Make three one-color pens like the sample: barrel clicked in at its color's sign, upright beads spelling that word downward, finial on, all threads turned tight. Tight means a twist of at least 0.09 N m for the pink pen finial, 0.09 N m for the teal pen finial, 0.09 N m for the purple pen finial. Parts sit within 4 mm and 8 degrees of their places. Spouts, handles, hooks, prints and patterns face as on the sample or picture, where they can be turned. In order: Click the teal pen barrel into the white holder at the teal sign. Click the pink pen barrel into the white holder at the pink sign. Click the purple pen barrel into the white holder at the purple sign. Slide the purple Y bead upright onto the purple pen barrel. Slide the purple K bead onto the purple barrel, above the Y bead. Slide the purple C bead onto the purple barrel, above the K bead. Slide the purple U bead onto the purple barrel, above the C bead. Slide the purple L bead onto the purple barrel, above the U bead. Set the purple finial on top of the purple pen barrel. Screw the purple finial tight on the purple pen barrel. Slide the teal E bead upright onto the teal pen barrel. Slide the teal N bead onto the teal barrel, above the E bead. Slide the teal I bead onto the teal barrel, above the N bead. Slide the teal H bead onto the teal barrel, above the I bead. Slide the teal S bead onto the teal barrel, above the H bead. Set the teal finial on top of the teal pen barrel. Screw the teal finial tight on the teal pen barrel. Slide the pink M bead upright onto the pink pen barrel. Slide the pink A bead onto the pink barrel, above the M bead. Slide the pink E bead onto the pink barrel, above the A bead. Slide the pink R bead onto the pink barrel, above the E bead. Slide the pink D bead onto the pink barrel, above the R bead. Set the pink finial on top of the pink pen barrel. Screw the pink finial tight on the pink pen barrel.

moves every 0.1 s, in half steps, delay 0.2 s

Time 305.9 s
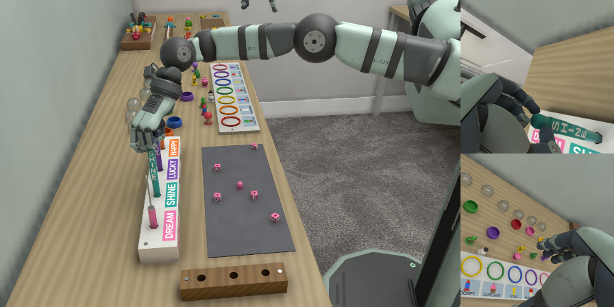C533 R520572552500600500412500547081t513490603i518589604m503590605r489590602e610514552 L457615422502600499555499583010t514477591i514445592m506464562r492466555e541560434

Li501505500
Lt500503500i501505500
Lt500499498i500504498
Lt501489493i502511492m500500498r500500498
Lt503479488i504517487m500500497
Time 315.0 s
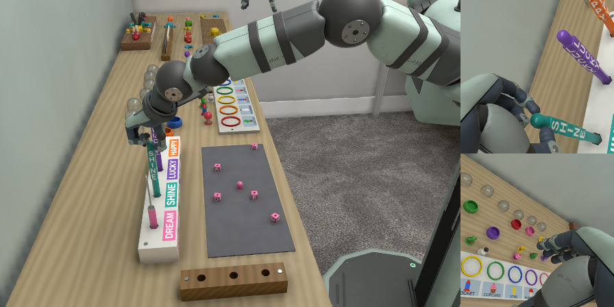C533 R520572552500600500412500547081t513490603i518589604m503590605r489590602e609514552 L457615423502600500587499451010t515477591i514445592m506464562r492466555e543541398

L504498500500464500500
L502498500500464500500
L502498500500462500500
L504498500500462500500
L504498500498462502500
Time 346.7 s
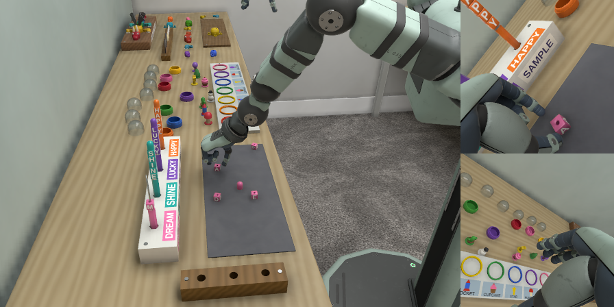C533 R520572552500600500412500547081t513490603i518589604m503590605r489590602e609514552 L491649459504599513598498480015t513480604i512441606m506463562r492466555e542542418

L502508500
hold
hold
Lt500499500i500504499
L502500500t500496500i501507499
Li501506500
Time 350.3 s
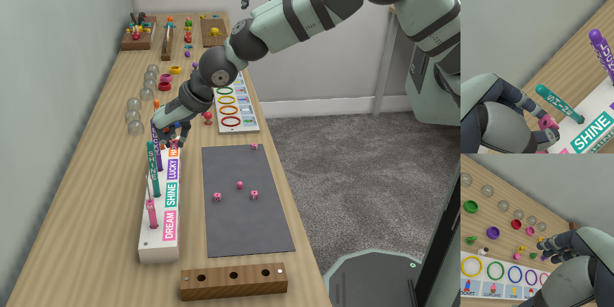C533 R520572552500600500412500547081t513490603i518589604m503590605r489590602e609514552 L469608418501599513600499503005t513474604i513451605m506463554r492465548e554525396

L463504424500494502500
L477504445500496502500
L488502465500496502500
L495498484
hold
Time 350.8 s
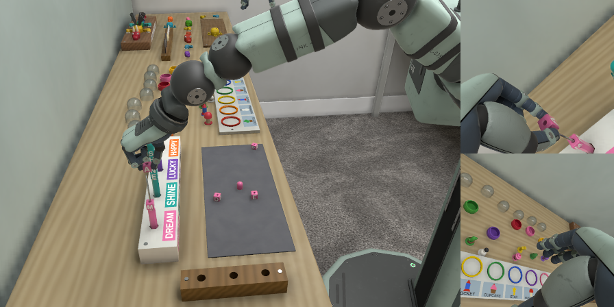C533 R520572552500600500412500547081t513490603i518589604m503590605r489590602e609514552 L459609399500599514600499509005t513474604i513451605m506463554r492465548e551532389

hold
hold
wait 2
L504498502t502494499
L504498504
L504498504
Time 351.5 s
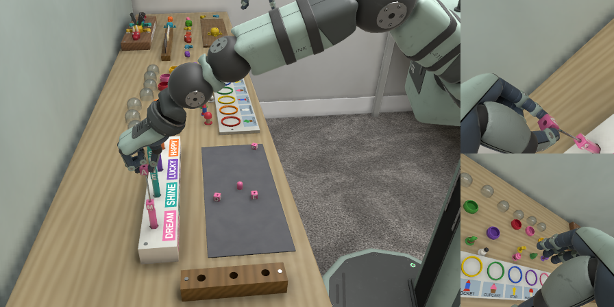C533 R520572552500600500412500547081t513490603i518589604m503590605r489590602e609514552 L458609398499599514600499509005t513474604i513451605m506463554r492465548e550533389

hold
hold
hold
L504500500500504498500
L504502500500506500500
L504508498500506500500
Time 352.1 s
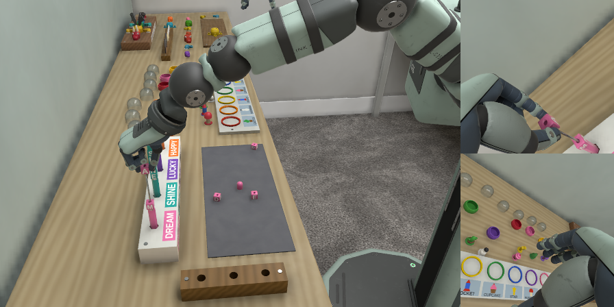C533 R520572552500600500412500547081t513490603i518589604m503590605r489590602e609514552 L459609398499599514600499509005t514474604i513451605m506463554r492465548e550533389

L504514498
L502524500
L502536500
L502552500
L504560500
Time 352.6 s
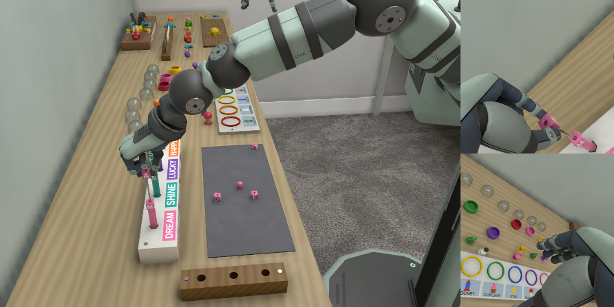C533 R520572552500600500412500547081t513490603i518589604m503590605r489590602e609514552 L459612398500599514600499506005t514474604i513451605m506463554r492465548e549534388

L504552500
L504534500
L502516502t500494498
L502508502t500495498i501505498
Lt500498500i500502500
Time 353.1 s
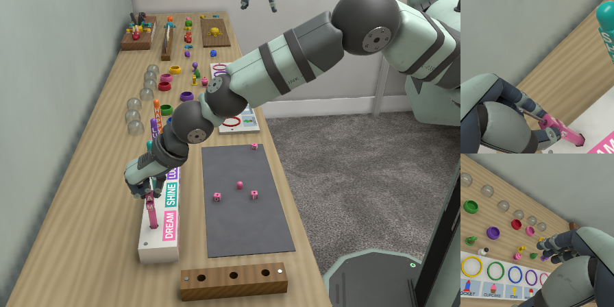C533 R520572552500600500412500547081t513490603i518589604m503590605r489590602e609514552 L459625398501599514600499506005t514474604i513451605m506463554r492465548e546541388

Lt500501500i500499500
L504498500
Lt500501500i500499500
Li500499500
Lt500503500i499497500
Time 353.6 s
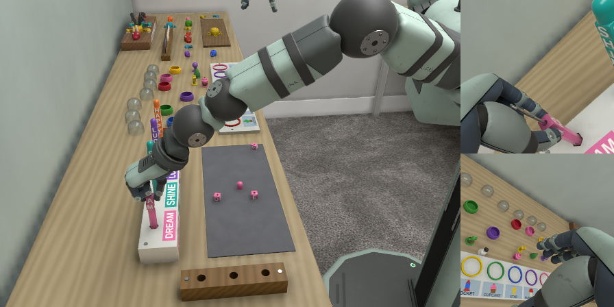C533 R520572552500600500412500547081t513490603i518589604m503590605r489590602e609514552 L459626398500599514600499506007t514475604i513449606m506463554r492465548e546542388

Lt500506500i499492500m500500502r500501502
Lm500501503r500501504
Lt500503500r500501505
L502498500t499500500r500501505
Lm499500502
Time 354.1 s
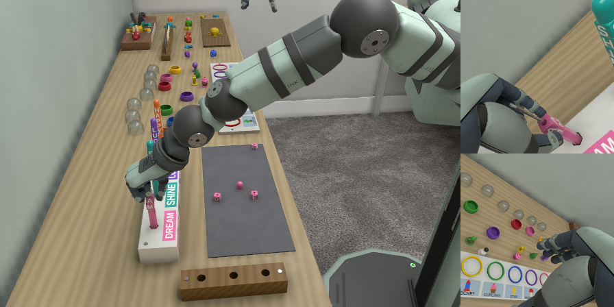C533 R520572552500600500412500547081t513490603i518589604m503590605r489590602e609514552 L459626398500599514600499506014t513480604i513443606m506463556r492465550e546542388

hold
Lr500500501
Lm500500502
hold
Lm500500502
L502496500m500500502
L502486500
L502470500m500500502
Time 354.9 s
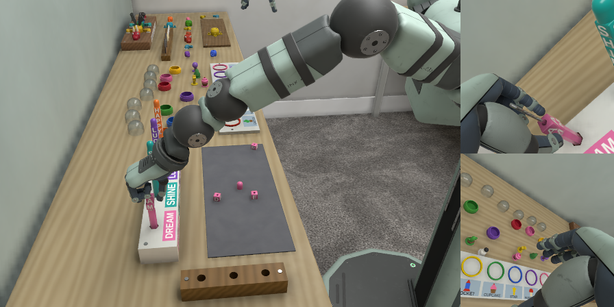C533 R520572552500600500412500547081t513490603i518589604m503590605r489590602e609514552 L459626398500599514600499506015t513480605i512440606m505464560r492466555e546542388

L504446500
L506426502
L521426513
L541442524
L564480535
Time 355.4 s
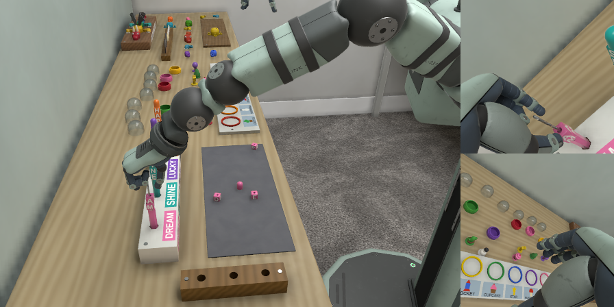C533 R520572552500600500412500547081t513490603i518589604m503590605r489590602e609514552 L459617398500599514600499506015t513480605i512440606m505464562r492466555e549536388

L580518544500502500500e528466491
L584546546e518480491
L582554546500502500500e510490498
L580558544
L578558544
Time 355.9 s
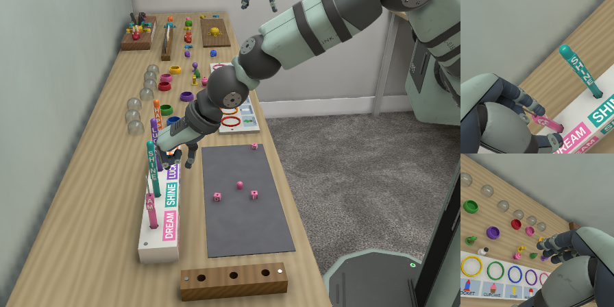C533 R520571552500600500412500547081t513490603i518589604m503590605r489590602e609514552 L475614407500599514600499505015t513480605i512440606m505464562r492466555e557525386

L578560544
L578562544498502500500
L576562542
L574560542
L572556539
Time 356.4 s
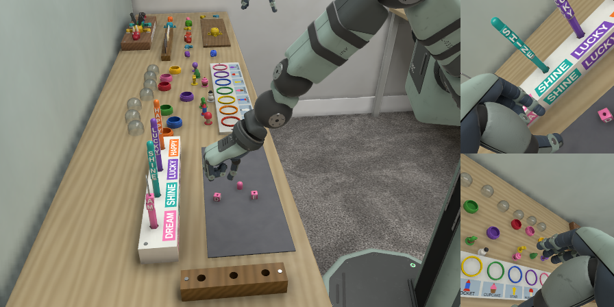C533 R520572552500600500412500547081t513490603i518589604m503590605r489590602e609514552 L496630418500599513600499504015t513480605i512440606m505464562r492466555e556525389

L564548535500502498500
L547534526
L529522515
L516510507
hold
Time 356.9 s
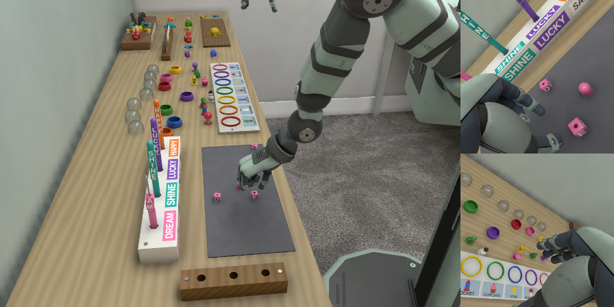C533 R520572552500600500412500547081t513490603i518589604m503590605r489590602e609514552 L513643427501599513600499503015t513480605i512440606m505464562r492466555e549530398

hold
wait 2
L500500498
hold
L500500498
hold
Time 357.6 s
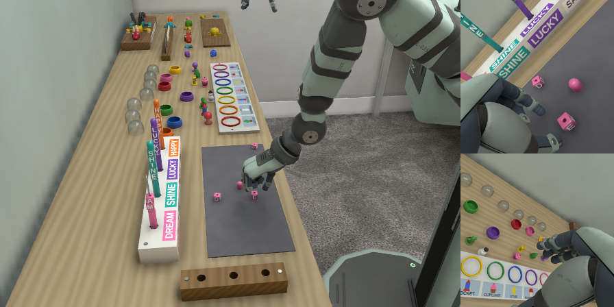C533 R520572552500600500412500547081t513490603i518589604m503590605r489590602e609514552 L514645428501599513600498503015t513480605i512440606m505464562r492466555e549531399

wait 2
L500504502
L500512506
L497522512502498502500
L497528514
L500526510
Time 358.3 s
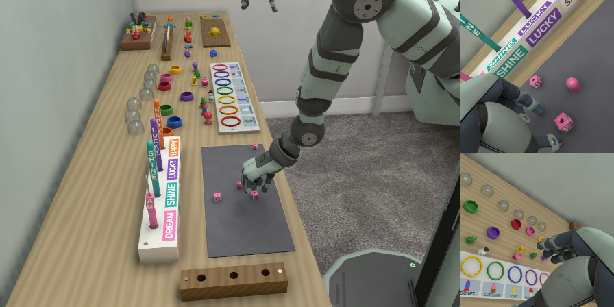C533 R520572552500600500412500547081t513490603i518589604m503590605r489590602e609514552 L514647429501599513600498503015t513480605i512440606m505464562r492466555e548533400

L500518504
L502510502
hold
hold
L502498498t500498500i500504500
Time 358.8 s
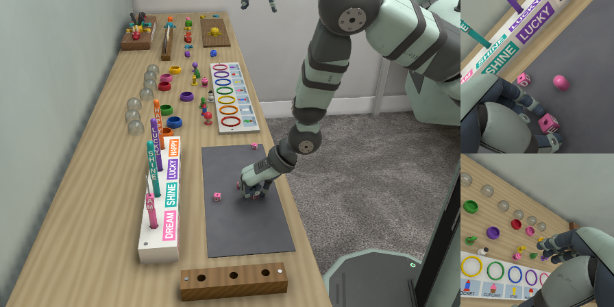C533 R520572552500600500412500547081t513490603i518589604m503590605r489590602e609514552 L513652431500599514600499504015t513480605i512440606m505464562r492466555e544538403

Lt500495500i500507500
Lt500495500i500507500
Lt500495500i501507500
Lt500496500i501507500
Lt500496500i501507500
Lt500499500i500504499
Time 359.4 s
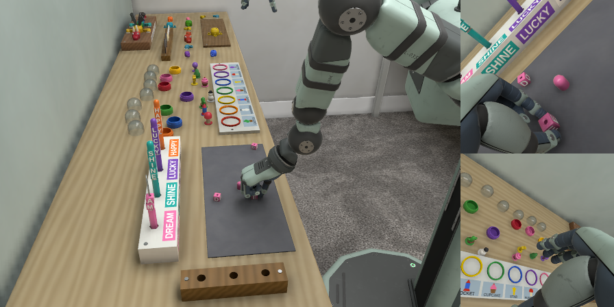C533 R520572552500600500412500547081t513490603i518589604m503590605r489590602e609514552 L513652431500599514600499504007t513475605i513447606m505464562r492466555e544538403

Lt500494498i501507497m500500499r500500499
Lt500492497i501508496m500500497r500500497
Lt501490497i502508497
Li501508498m500500497
Lm500500497r500500498
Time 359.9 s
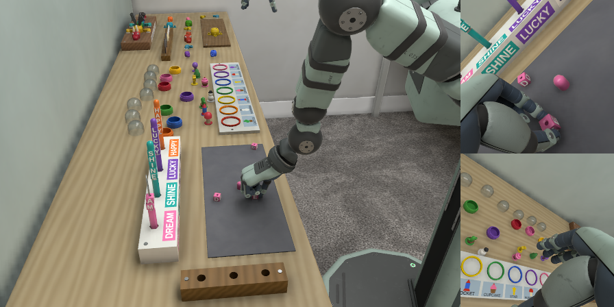C533 R520572552500600500412500547081t513490603i518589604m503590605r489590602e609514552 L513652431500599514600499504004t512475605i513451605m505464562r492466554e544538403

Lr500500498
L502496500
L502486500t501492498i501509497m500500497r500500498
L500472498
L486450489
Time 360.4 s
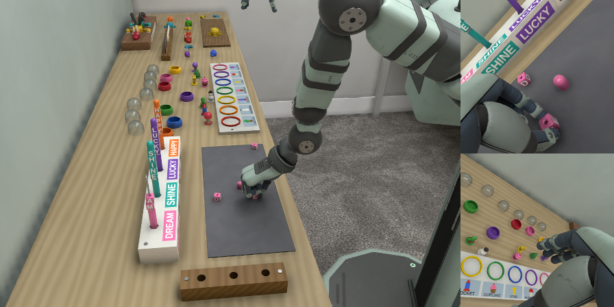C533 R520572552500600500412500547081t513490603i518589604m503590605r489590602e609514552 L513652431500599514600499504004t512474604i513451606m505464558r492466551e544538403

L471434479500498500500
L452428466m500499499r500499499
L436430457500498500500
L428432453500498500500
L428432453500496500500
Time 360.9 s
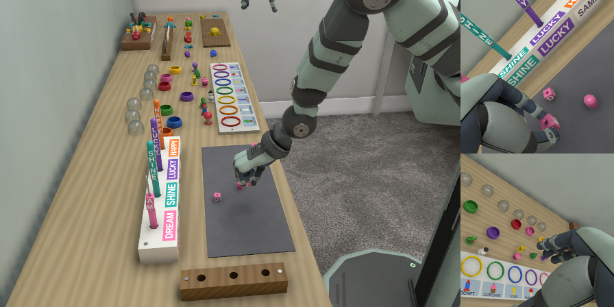C533 R520572552500600500412500547081t513490603i518589604m503590605r489590602e609514552 L507639427500599514600499505004t513474604i513451606m505463555r492466549e551528397

L428432453
L428430453
L430430453500498500500
L430432453500496500500
L426440451
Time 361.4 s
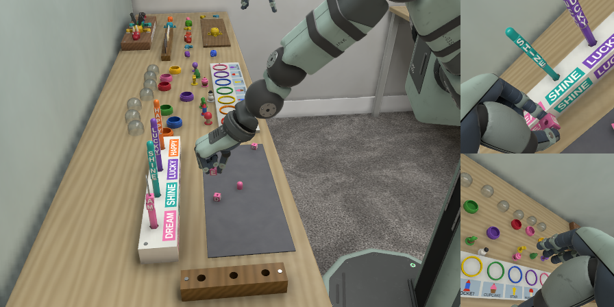C533 R520572552500600500412500547081t513490603i518589604m503590605r489590602e609514552 L488622415500599514600499507005t513474604i513451606m505462554r492465549e558523389

L422450450500496502500
L422470448
L428490453500496500500
L448500464
L467502478
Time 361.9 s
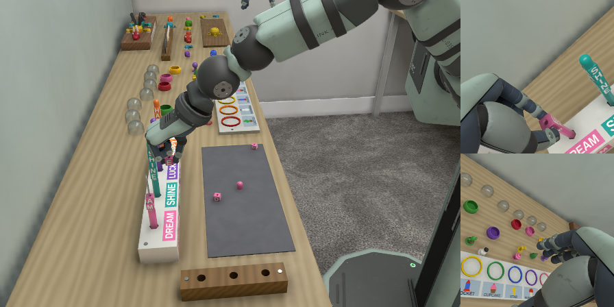C533 R520572552500600500412500547081t513490603i518589604m503590605r489590602e609514552 L467608403500599514600499510004t513474604i513451606m505462554r492465549e555526388

hold
L498496498
hold
hold
hold
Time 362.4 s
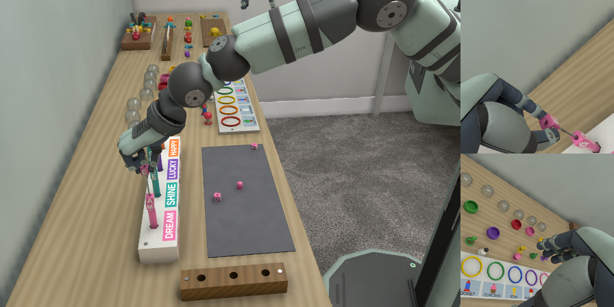C533 R520572552500600500412500547081t513490603i518589604m503590605r489590602e609514552 L459609397500599514599499511004t513474604i513451606m505462554r492465549e550533389

hold
L504498502
hold
hold
hold
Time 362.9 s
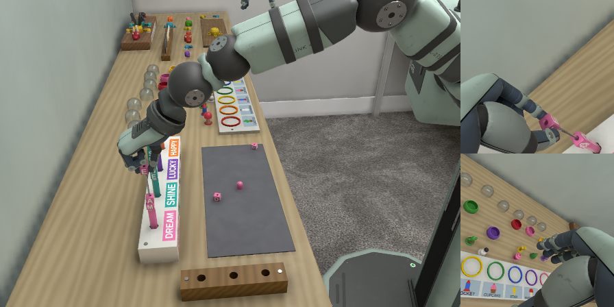C533 R520572552500600500412500547081t513490603i518589604m503590605r489590602e609514552 L459609397500599514599499511004t513474604i513451606m505462554r492465549e550533389

L502502502500496500500
L502506502500494500500
L504510502500494500500
L504512500
L504518500500498500500
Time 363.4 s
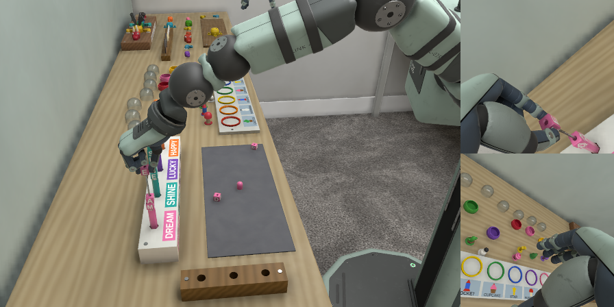C533 R520572552500600500412500547081t513490603i518589604m503590605r489590602e609514552 L459609398499599514599499514004t513474604i513451606m505462554r492465549e550533389

L502526500
L502540500
L502548500
L502540500
L502526500
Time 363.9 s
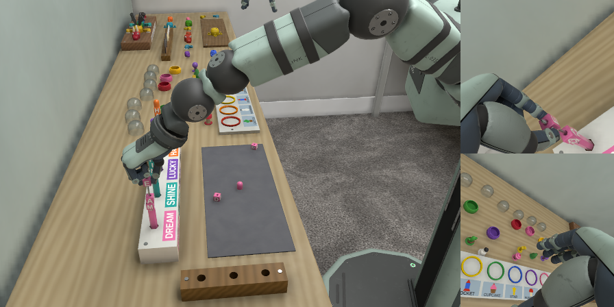C533 R520572552500600500412500547081t513490603i518589604m503590605r489590602e609514552 L459617398499599514599498515004t513474604i513451606m505462554r492465549e548536389

L504514500
L504506500t502494499i501506498r500499500
Lt500498500i500502500r500499500
Lt499500500i500499500r500501500
Lt499500500r500501500
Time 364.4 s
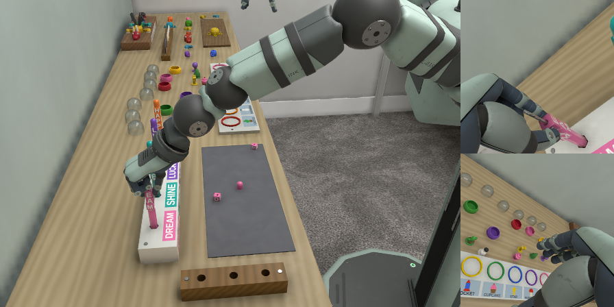C533 R520572552500600500412500547081t513490603i518589604m503590605r489590602e609514552 L459623398499599514599499515005t513474605i513451606m505462554r492465548e546539389

Lt500501500i500499500
L502500500i500499500
Lt500503500i499497500
Lt500507499i499492499m500500502r500500502
Li499492499m500501503r500501504
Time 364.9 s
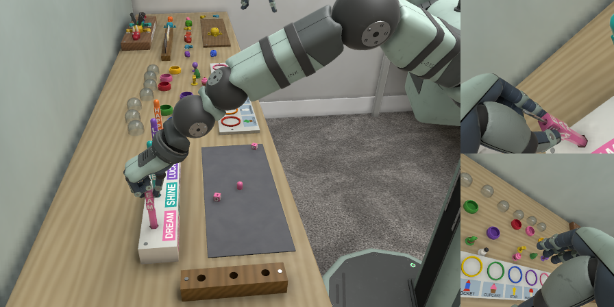C533 R520572552500600500412500547081t513490603i518589604m503590605r489590602e609514552 L459623398499599514599498515007t512476605i513449606m505462554r492466549e546539389

Lt500504500m500500503r500501505
Lt500501500i500497500m500502504r500500505
Lt500498500m500501504
hold
Lm500500502r500500501
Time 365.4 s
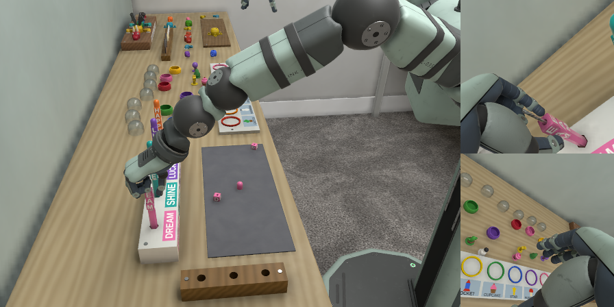C533 R520572552500600500412500547081t513490603i518589604m503590605r489590602e609514552 L459623398499599514599498515017t512482604i512441605m505464559r492466554e546539389

hold
Lm500499501
Lm500499501
L502496500
L504486500
L504472500m500500501
L504446502
L506428506
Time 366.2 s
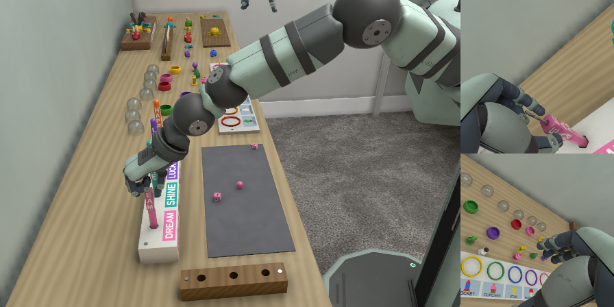C533 R520572552500600500412500547081t513490603i518589604m503590605r489590602e609514552 L459621398499599514599498515015t512480604i512441605m506464562r492466555e547539389

L521438529500508500500
L538464554498516500500
L551494574498520500500e518472507
L556514585500522500500
L556528587500522500500
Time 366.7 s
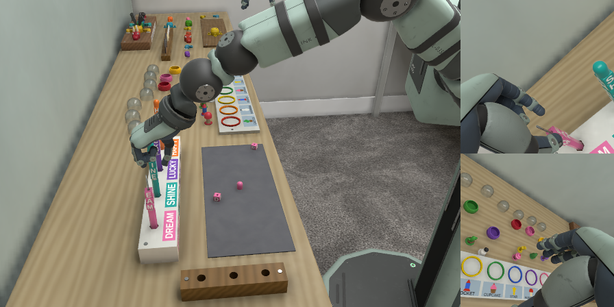C533 R520572552500600500412500547081t513490603i518589604m503590605r489590602e609514552 L464609405500599513600499508015t512480604i512441605m506464562r492466555e552530390

L556530585500520500500
L556536585500518500500
L556538585500516500500
L556540583500516500500
L554540581500516500500
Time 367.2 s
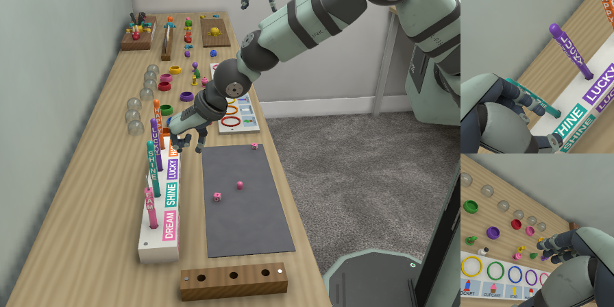C533 R520572552500600500412500547081t513490603i518589604m503590605r489590602e609514552 L479617427502599513599499490015t512480604i512441605m506464562r492466555e554525394

L554540583502516500500
L554540581502516500500
L556540581500516500500
L556540583500516500500
L554540583500516500500
